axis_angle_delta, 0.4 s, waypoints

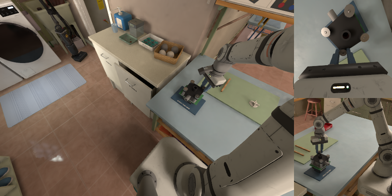R 480 215 132, 0 0 -100, 53 85 0, 23. Base. Camera -26 198 626, 38 36 -85, 69 -72 0

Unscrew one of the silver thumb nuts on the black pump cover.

position: 0.0 0.0 0.3; rotation: 0.00 0.00 1.00 43.8; gripper: 2.0
base: 0.0 0.0 0.0
